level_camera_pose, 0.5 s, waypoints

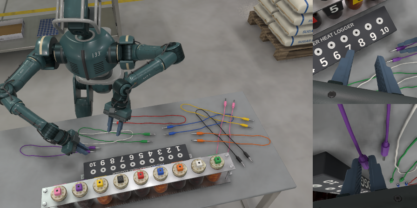R -353 1187 716, 58 81 1, -3 1 100, 14. L -192 1011 709, -23 88 -43, -88 0 47, 36. Base. Camera 2050, 0 76 65, 100 1 0
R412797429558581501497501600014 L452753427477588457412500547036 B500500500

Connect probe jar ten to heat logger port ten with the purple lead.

R388789434531594516451501587000 L440761431484597482427501569036
